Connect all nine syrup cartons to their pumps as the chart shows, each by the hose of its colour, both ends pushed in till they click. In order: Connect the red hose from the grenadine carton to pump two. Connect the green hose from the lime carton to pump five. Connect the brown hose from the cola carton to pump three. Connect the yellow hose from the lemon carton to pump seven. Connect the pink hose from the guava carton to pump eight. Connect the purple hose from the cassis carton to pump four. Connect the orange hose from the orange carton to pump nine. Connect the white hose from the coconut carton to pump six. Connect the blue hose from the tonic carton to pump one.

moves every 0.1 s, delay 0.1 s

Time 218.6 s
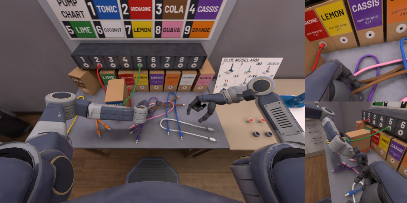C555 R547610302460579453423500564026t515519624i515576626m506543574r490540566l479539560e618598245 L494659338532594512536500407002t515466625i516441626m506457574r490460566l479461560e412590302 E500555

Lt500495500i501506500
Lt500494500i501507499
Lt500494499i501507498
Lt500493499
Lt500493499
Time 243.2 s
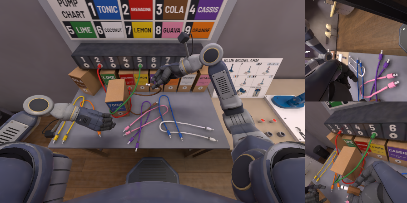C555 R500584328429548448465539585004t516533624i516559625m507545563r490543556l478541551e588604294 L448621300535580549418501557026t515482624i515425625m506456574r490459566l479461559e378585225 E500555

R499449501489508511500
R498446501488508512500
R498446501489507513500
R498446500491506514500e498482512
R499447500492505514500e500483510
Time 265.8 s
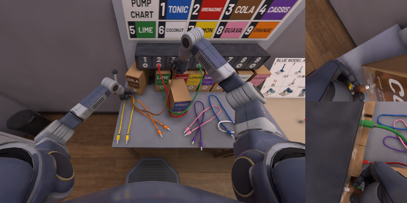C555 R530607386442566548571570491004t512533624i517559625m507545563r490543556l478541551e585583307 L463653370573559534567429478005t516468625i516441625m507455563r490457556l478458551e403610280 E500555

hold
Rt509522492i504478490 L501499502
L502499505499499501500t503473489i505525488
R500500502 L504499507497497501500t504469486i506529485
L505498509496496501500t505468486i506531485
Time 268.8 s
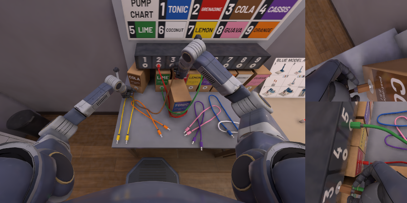C555 R531606379445556562571570500012t516528624i516564625m507545563r490543556l478541551e592589301 L464652375571558540568429480010t506470622i515433625m507457565r490458558l478459553e405608284 E500555

Rt499500500i499501500m500499508r500498506l501498506 Lt506501501r500500502l501501503
Rm500500505r500499504 Lt503500501i500501500m500500504r500500502l500500503
Rm500501504l500500503 Lm500500502l500500502
Rm500500502r500500502l500500502 Lm499500502r500500502
Rm499500502r500500502l500500502 Lt501500500m499499502r500500502l501500501
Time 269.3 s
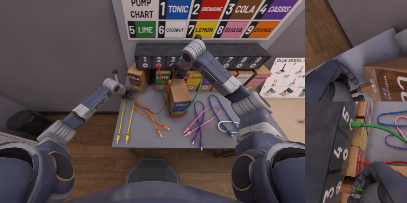C555 R531607379445556562571570500012t515527624i515566625m507544571r490541563l478540558e592588300 L464652373573556540567429477012t514472624i515433626m507458572r490459563l478461558e404611280 E500555

Rm499500502r500500502 Lr500500502l501500501
R500499499m500500502r500500502 L500499499m500499502r500500502
hold
Lr500501501
Rm500500501
hold
R499500498t500505500i501495500 L500499498t500495500i500506500
R499500496 L499499497
R499500495t500505500i500494500 L499500496i501506500
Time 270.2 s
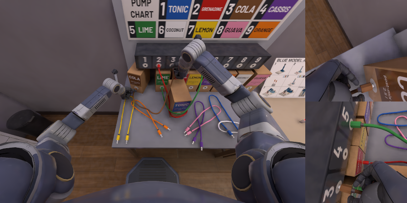C555 R531607378445556562571570500007t515531624i516562626m507544574r490541565l479539559e592589300 L464652373573556540567429477007t515469624i515438626m506456574r490460566l479461559e404611279 E500555

R500499497t500505500i500495500 Lt500496500i501506500
Rt500504500i500495500 Lt500496500i501506500
Rt500505500i501494500 Lt500496500i500506500
Rt500505500i500499500 Li500502499
Rt500507498i501491497 Lt501488496i502514495m500500499r500500499l500500499
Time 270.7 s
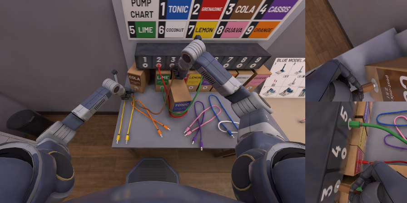C555 R531607378445556562571570500000t515536625i516558627m507544574r490541565l479539559e592589300 L463652373573556540567429477001t515465625i516443627m506456574r490460566l479461559e404611279 E500555

R500500500t502520492i504478491m500500497r500500498l500500498 L501499500t503475490i505526488m500500497r500500497l500500497
R500500501t504530486i507467484r500500497 L501499501t504467484i507534482
R501499503t504533484i507465482m500500497l501500497 L501498503m500500497r500500497l501499497
R501498507m500500497r500500497 L502498506t504468485m500500497r500500497
R500498510499501500500m500500497r500500497l501501498 L503498509500499500500m500500497l501499498
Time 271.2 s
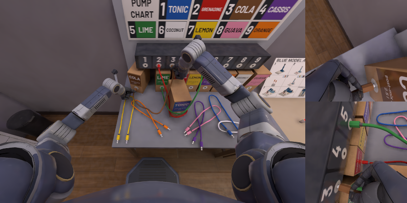C555 R531606379445556561571570500000t515537624i516556626m507544570r490541562l479540556e592589301 L464652374573556540567429477000t515463624i516444626m506456570r490460562l479460555e404610281 E500555

R500498512498502500500m500500497l500500498 L504498511499498500500m500500497r500500497l500500498
R501498513499503501500m500500497r500500497l500500498 L504498513499498500500m500500497l500500498
R501499514500503501500 L505498514499498501500m500500497r500499497l500500498
R501499514500502500500m500500497r499501497l500501498 L505498512499498501500
Li507534482m500500497r500499498l500499498
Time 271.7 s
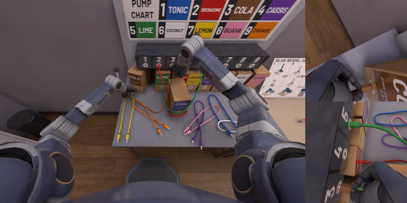C555 R531606382447559561571570494000t513539624i516557626m507544567r491541558l479540553e590587305 L464652377570559540569430482000t514463624i516444626m506456566r490460558l479459552e406609286 E500555

Rm500500497l500501498 L504498510
hold
Rm500501498r500501499l500501499 Lm500499499r500498499
R500500508502500501500t505527487i506469484m500501500r500501500 L504498509502500499500t505472488i506530485m500499500r500499500
R500500507503499501500t503509496i503487494m500498503r500500502l501499503 L503499508t502490495i502511494m500500504r500500503l501502502
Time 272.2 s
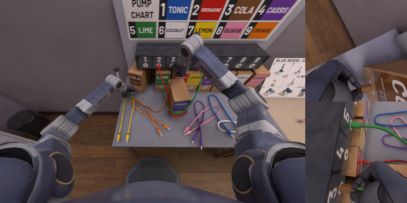C555 R531606383447559561571570494000t513539624i516557626m507545563r490542556l478542551e589587305 L464652377570559540569430483000t514463624i516444626m506455563r490458556l478458551e407609287 E500555

R501500504503498500500t502488500i500509499m500500506r500499507l501498507 L502499506503501499500t502511500i500489499m500503506r500502508l501502505
R502500501503498500500t501480501i499517499m500499506r500499505l500498505 L500499503504502499500t502519500i499481499m500501505l501502508
R505497497503498500500t502477501i499518499 L495496500504502499500t503521501i499480500l500501506e492500492
R508492490t500488500m500500502r500500502l500500502 L490492493502502499500t500513500i499488500m500500502r500500502
R513485481i500503500m499500505 L483485487t500503500i500498500m500500505r500500502
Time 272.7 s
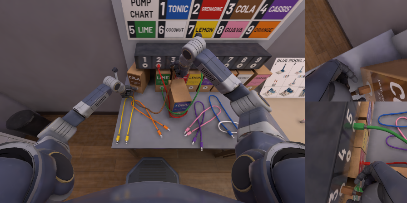C555 R533605379445556561571570499027t515518624i515576625m507543570r490541563l478539557e592588299 L462650375572556540567429477028t515483624i515423625m506457570r490460564l479461559e403609280 E500555

R517481473t500501500r500500502e518497488 L477482481
R518482470499496499500m500500503r500500502l501500501e520496486 L474481476500504501500
R517484470497490498500i500499500e519495486 L476482473501510502500
R513488471495483495500e518493487 L481484472503518504500
R509493474492474492500r500499501e514489491 L488487471504527506500
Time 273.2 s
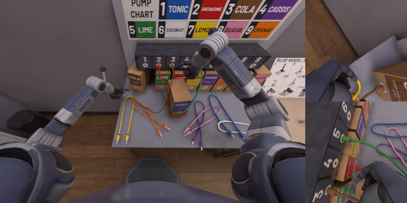C555 R541597366440559555572569505026t515518624i515576625m506543574r490541565l479539559e600586295 L451642364575557534566431469027t515482624i515424625m506457574r490460566l479461559e396608271 E500555

R506496477491468490500e511485495 L492488470506532507500
R504497479492466489500e510480497 L494489470507535507500
R502498479493465488500e511473497 L495489470508536506500
R502497479494465487500e512465496 L496489470509536505500
R502497478496465487500e509468497 L496489469509535504500
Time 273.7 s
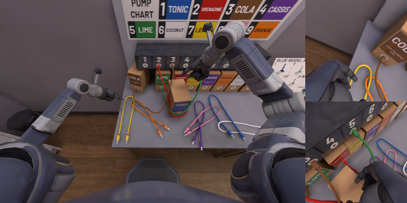C555 R543596352436577505572556541026t515518624i515576625m506543574r490540566l479539559e608577291 L447636346576565494541445427026t515482624i515424625m506457574r490460566l479461559e387603260 E500555

R502498478498465487500e506473497 L496489468509535502500
R501498477499465487500e504474497 L496490469510536501500
R500498477501466487500e504479496 L497493470510536500500
R500499477502466487500 L499498469510535498500
R500499477504465488500 L500504468509535497500
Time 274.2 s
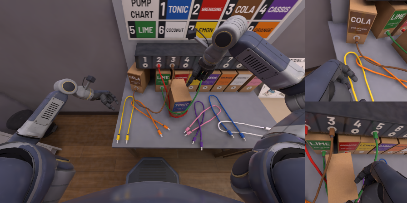C555 R545595339467590471544542580026t515518624i515576625m506543574r490540566l479539559e612562289 L445632328558571460485462409026t515482624i515424625m506457574r490460566l479461559e384601253 E500555

R500499477505465489500 L501508468509536496500
R500501477506466489500e506496492 L501510468509536494500
R501504477507466490500e509499488 L502512468508535493500
R501506476508466492500e511505484 L502512468507535493500
R502508476509466493500 L502514471506535493500
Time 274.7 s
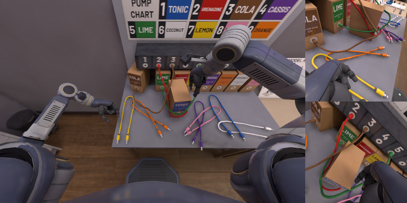C555 R547598326510596475485526595026t515518624i515576625m506543574r490540566l479539559e616561283 L444638309529575441423482439026t515482624i515424625m506457574r490460566l479461559e387605251 E500555

R503509476509466493500 L502517475504534492500
R503509476509465494500 L502520480503532491500e505502520
R504508476510465496500e513531466 L502524485502531491500
R504508476511465497500 L501522491502526493500
R505509476511465497500 L502515494501518495500e505499518
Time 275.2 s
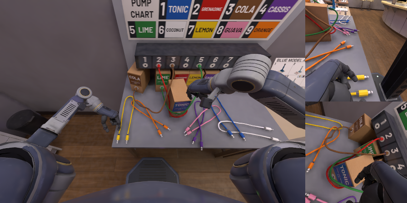C555 R549602315526597504435515575026t515518624i515576625m506543574r490540566l479539559e622570270 L444648299506576435401497488026t515482624i515424625m506457574r490460566l479461559e389606259 E500555

R505510476510465498500 L501509496501509498500e501495512
R504511478510465499500
R503513481511465501500 L499500499500501500500
R502516483511465502500
R501518485510464502500
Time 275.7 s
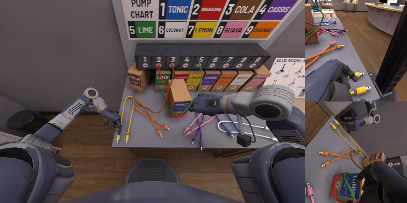C555 R550608306513592538402505521026t515518624i515576625m506543574r490540566l479539559e621592242 L444652298500576436400500501026t515482624i515424625m506457574r490460566l479461559e390606264 E500555

R502519486510463503500
R502519487510464504500e481521477
R502519487510465505500e486514487
R502516489508470504500
R502511492505478503500
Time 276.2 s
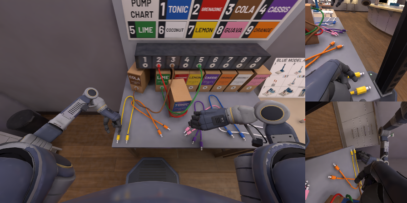C555 R550618299475582551410500457026t515518624i515576625m506543574r490540566l479539559e610607225 L444652299500576436400500501026t515482624i515424625m506457574r490460566l479461559e390606264 E500555

R501506495503487501500
hold
hold
hold
hold
hold
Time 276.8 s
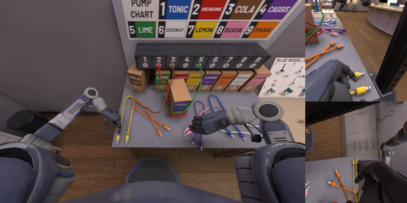C555 R550620298466580550418500443026t515518624i515576625m506543574r490540566l479539559e609608225 L444651298500576436400500501026t515482624i515424625m506457574r490460566l479461559e390606264 E500555

R500500500
R500501500
hold
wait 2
L505506495t500495500i500504500
L509512491
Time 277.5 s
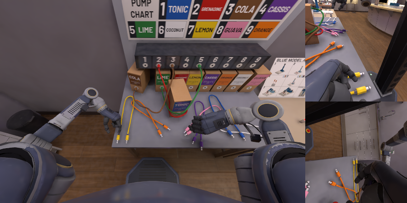C555 R550621298466580550418500443026t515518624i515576625m506543574r490540566l479539559e609609225 L444652298500576436400500501026t515482624i515424625m506457574r490460566l479461559e390606264 E500555

L510516490t500495500i500504500
L509518491t500497500i500504500
L506518494t500497500i500504500
L501515497i500504500
L500509499t500497500i500504500
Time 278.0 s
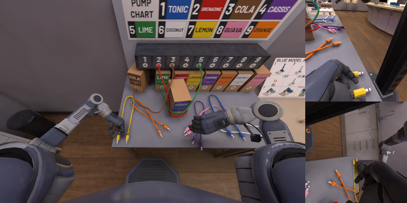C555 R550620298466580550418500443026t515518624i515576625m506543574r490540566l479539559e609609225 L448660295500576435400500500017t516476624i515430625m506457574r490460566l479461559e393610262 E500555

L500504500t500497500i500504500
Lt499497500i500504500
Lt499497500i500504500
Lt499496500i500504500
Lt499496500i500505500
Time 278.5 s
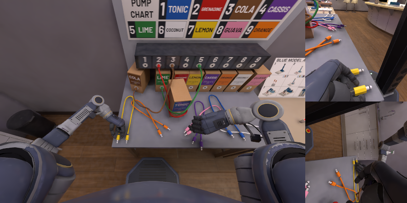C555 R550621298466580550418500443026t515518624i515576625m506543574r490540566l479539559e609609225 L448663295500576435400500501011t516472624i516436625m506457574r490460566l479461559e394611262 E500555

Lt499496500i500505500
L500498499t498496500i500505500
L499489499t499494498i501507498e495494500
L500478500500498501500t501482494i503518493m500500497r500500498l500499498e492491499
L502466507498490503500t503481493i504519492r500500497l501500497e492491499
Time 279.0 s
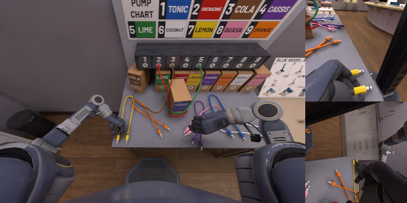C555 R550621298466580550418500443026t515518624i515576625m506543574r490540566l479539559e609609225 L448661295500577436400500501006t515469625i515440626m506457574r490460566l479461559e393610262 E500555

L505457516496482505500t502485495i502513495m500500497l501499497e491490499
L507451522495476506500m500500497r500500497l501499497e490487500
L508449525493472506500t503483494i502517493m500500497r500500497e490486501
L508448525491470506500t503480493i504520491m500500497r500500497l500500498e490484502
L508448525491470505500t503477491i504523489m500500497r500500497l500500498e490482503
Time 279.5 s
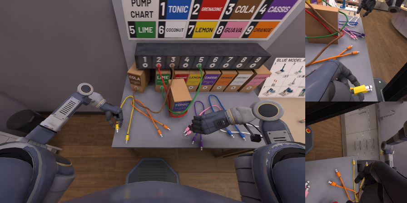C555 R550620298466580550418500443026t515518624i515576625m506543574r490540566l479539559e609608225 L452634305519571433409488461004t516468624i516441625m507456569r490460561l479460555e386602262 E500555

L508448525490471504500t504473489i504526487m500500497l500500498e490481505
L508448524490471503500t504470487i503528485m500500497r500499497l500499498e490479506
L508448524489471502500t505469486i503530484m500500497e491477507
L508448524489471500500i506529485l500499499e491475506
L508449522489473498500t506469486m500499498r499499499l500499499e492474507
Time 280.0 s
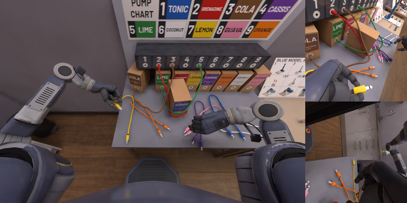C555 R550620298466580550418500443026t515518624i515576625m506543574r490540566l479539559e609608225 L457608318548562438439473425004t515468624i516442625m507456565r491459557l479459552e382592264 E500555

L506448520488476497500e493474507
L504447515487483493500e497477511
L503447509486491488500i506529485r500498499e501482514
L502447506485496486500e503486515
L501446505486498485500e504488515
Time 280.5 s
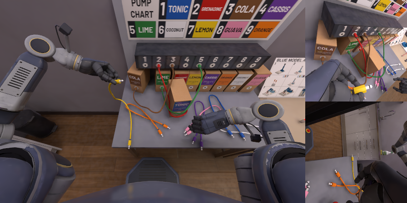C555 R550620298466580550418500443026t515518624i515576625m506543574r490540566l479539559e609609225 L461579329574542448465459416004t516468624i516442625m507455563r490458556l478458551e379579270 E500555

L501446505487499485500e505489515
L502446505488500485500t504472488i505526488e506491515
L502447505489501484500t504475490i505523490e507491516
L503447505490502484500t504474489i505525488e513500522
L503446505491503484500t504471487i506528486e520508529
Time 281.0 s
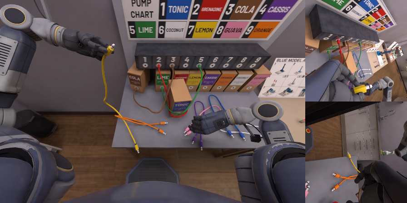C555 R550621298466580550418500443026t515518624i515576625m506543574r490540566l479539559e609609225 L462548332582506443453451427004t516467624i516441625m507455563r490457556l478458551e382572278 E500555

L503446505492503483500t504469486i506529485e524510531
L503446505494504483500e524504529
L504446505496504484500e526499529
L503447503497503488500e525491527
L502449501498502492500e521481523
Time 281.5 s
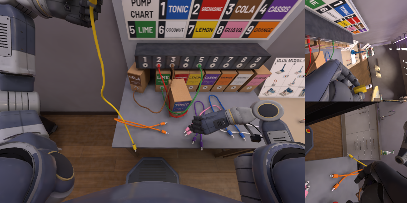C555 R550620298466580550418500443026t515518624i515576625m506543574r490540566l479539559e609609225 L464517335575475439434459436004t517467624i516441625m507455563r490457556l478458551e394574294 E500555

L501450499
L500451498
L500450498
L500451498e517460509
L501453497
